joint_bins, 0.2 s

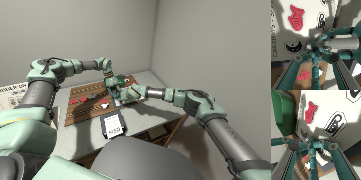R joints 80 -6 -99 78 -135 52 49, 528 256 25, 33 57 -76, -71 -38 -59, 4, tips 0 -15 146, 4 -3 140, -8 -6 142. L joints 97 46 -113 74 -84 92 -111, 524 289 51, -21 -34 -92, -19 -91 38, 0, tips 0 6 146, 4 -7 146, -5 -5 146. Torso joints 298. Base. Camera 105 25 539, 71 21 -67, 28 -96 0

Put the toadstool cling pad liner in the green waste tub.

128 128 128 128 128 128 128 0 128 135 124 119 122 123 137 123 122 128 128 128 128 128 128 128 52 128 128 128 128 128 128 128 128 128 128 128 128 128
